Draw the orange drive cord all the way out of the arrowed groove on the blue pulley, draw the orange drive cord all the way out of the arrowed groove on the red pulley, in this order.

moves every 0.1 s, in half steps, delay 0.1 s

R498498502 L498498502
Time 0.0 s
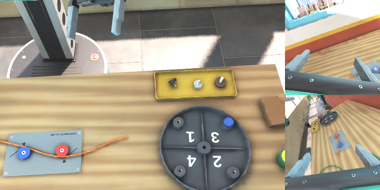C561 R338666326592538498487526404110e263700399 L472630357491533406411540523110e534667457

L500502500
L501516490506504499500
L502540474516510499500
L502568454524516496500e491522471
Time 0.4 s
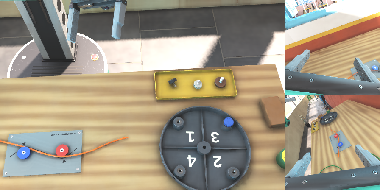C561 R338666326592538498487526404110e263700399 L472632355489536407412540526110e534668456

L498598438532522495500e489528463
L491624428538530497500e484530453
L481648427540536496500e479534448
L474662432538540499500e475536444
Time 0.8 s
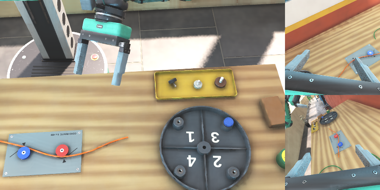C561 R338666326592538498487526404110e263700399 L471655341474558422420533551110e531673449

L464674439538546500500e470536438
L459676450534546501500e468534439
L456670464528544503500e469530445
L460658476524540504500e467526445
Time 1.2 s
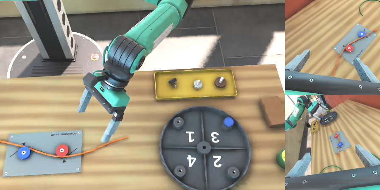C561 R338666326592538498487526404110e263700399 L464692329454575452442515580110e526680438

L464638483518536504500e467522449
L471612491513528505500e472518458
L478588496508520503500e477514466
L486558499506514501500e482510476
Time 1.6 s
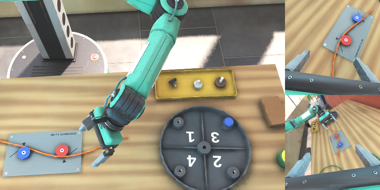C561 R338666326592538498487526404110e263700399 L457721325442577475463502593110e520685428

L492530503e488506483
L496508502500502500500e493504489
Le495504494
hold
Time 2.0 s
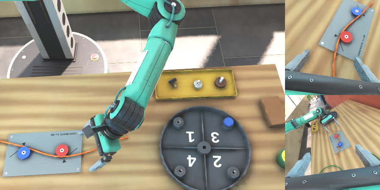C561 R338666326592538498487526404110e263700399 L456727325440577480468500595110e518686425

hold
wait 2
L498496504
hold
hold
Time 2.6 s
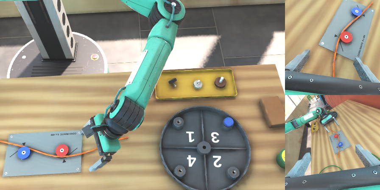C561 R338666326592538498487526404110e263700399 L456726325440578479467500595110e518686425

hold
L498498504500500500460
L499502506500500500460
L501504510500500500460
L501506510500500500460
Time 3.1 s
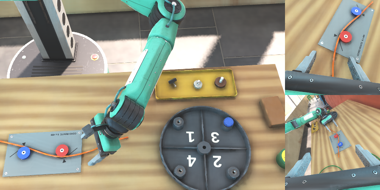C561 R338666326592538498487526404110e263700399 L456727326440578479467500595069e518686426

L501504510500500500476
L501504510
L501506510
L501506510
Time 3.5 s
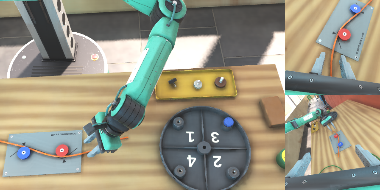C561 R338666326592538498487526404110e263700399 L456729328440578480467500595036e519686427

L501506512
L501506510
L501508506
L498510502
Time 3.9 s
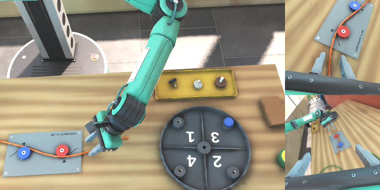C561 R338666326592538498487526404110e263700399 L456730330440578479467500595036e520686429

L498510502
L498508502
L500508502
L500510502
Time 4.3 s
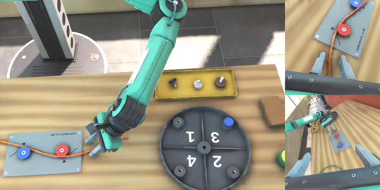C561 R338666326592538498487526404110e263700399 L456733330440578480467500595036e520687429

L500510502
L498510502
L498498502
hold
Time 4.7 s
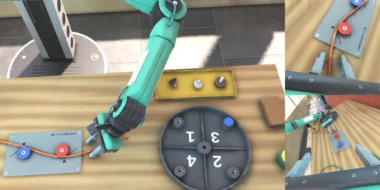C561 R338666326592538498487526404110e263700399 L457734330440577479467500595036e519688429

hold
hold
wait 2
L500498502500500500464
hold
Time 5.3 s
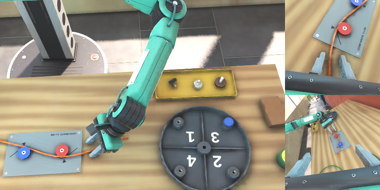C561 R338666326592538498487526404110e263700399 L456734330440578479467500595036e519688429

hold
hold
L498498502
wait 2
L502498504
L509498505
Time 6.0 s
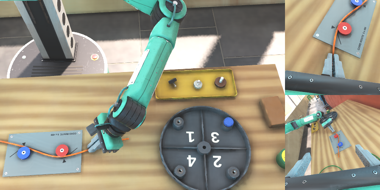C561 R338666326592538498487526404110e263700399 L457734330440577480467500595003e519688429

L521496508
L531496513
L540494518500500498500
L549490526500498498500
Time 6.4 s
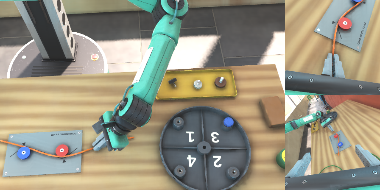C561 R338666326592538498487526404110e263700399 L462734332440578480467500595003e521687432

L555488533500494500500
L562488540500490500500
L563490546500488498500
L563492550502488498500
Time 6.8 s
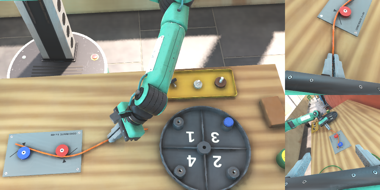C561 R338666326592538498487526404110e263700399 L474732339442578476462500593003e526682441

L561494549502490500500
L561498549500494500500
L563498548
L563498548500502498500
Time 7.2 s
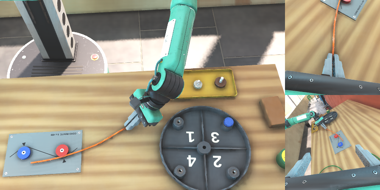C561 R338666326592538498487526404110e263700399 L488732349444579473457500590003e532675453

L563498546502510500500
L566498542502516500500
L570500536500522500500
L567502532500524500500
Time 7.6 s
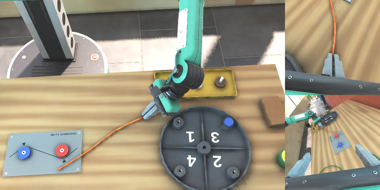C561 R338666326592538498487526404110e263700399 L502732358442579478464500593003e534668461

L563506526500522500500
L556506521500516500500
L543504514500510500500
L535502511500506500500
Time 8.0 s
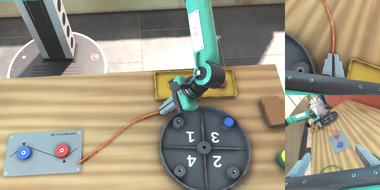C561 R338666326592538498487526404110e263700399 L515733363439578486477500597003e534669461

L523500508
L514498505
hold
L500498502
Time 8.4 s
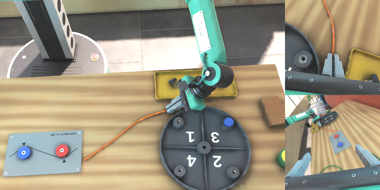C561 R338666326592538498487526404110e263700399 L520734364439578487479500598003e534670460

hold
hold
L498498502500500500519
hold
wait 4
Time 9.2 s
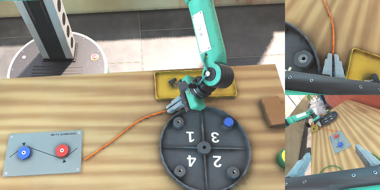C561 R338666326592538498487526404110e263700399 L520734364439578488479499598005e534670460

hold
hold
L502496496498500500509
L504488498
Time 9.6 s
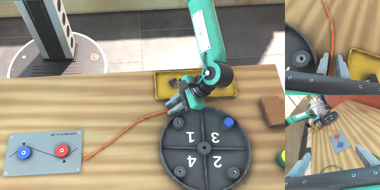C561 R338666326592538498487526404110e263700399 L520734365439578488479499598026e534670460

L508478497500500500508
L514456499
L520438500
L523420506
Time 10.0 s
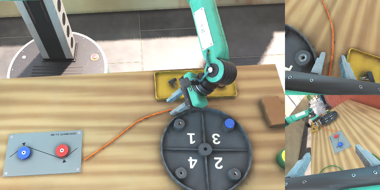C561 R338666326592538498487527404110e263700399 L522728364439578487479500598036e534668460

L525410510
L525412510
L521424508
L513444505
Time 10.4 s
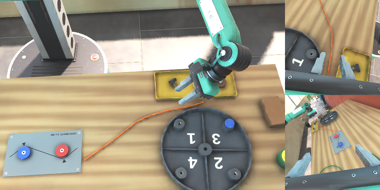C561 R338666326592538498487526404110e263700399 L527711365439578487479500598036e535664462

L506466503
L502484504
hold
hold
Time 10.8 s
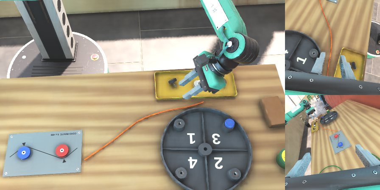C561 R338666326592538498487526404110e263700399 L529705365439578487479500598036e535663462

hold
hold
hold
L496496500
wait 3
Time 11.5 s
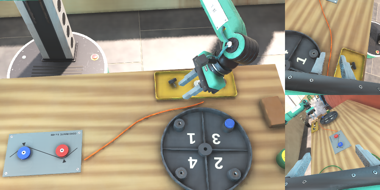C561 R338666326592538498487526404110e263700399 L529704365439578487479500598036e535663462

hold
hold
hold
hold
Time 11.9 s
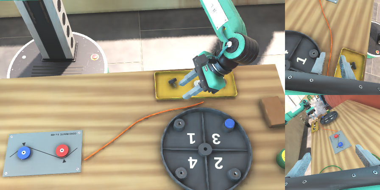C561 R338666326592538498487526404110e263700399 L529704365439578487479500598036e535663462

hold
hold
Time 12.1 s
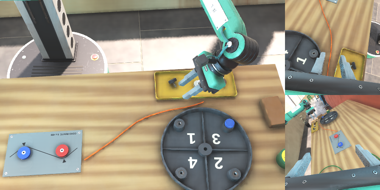C561 R338666326592538498487526404110e263700399 L529704365439578487479500598036e535663462

hold
hold
hold
hold
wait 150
done
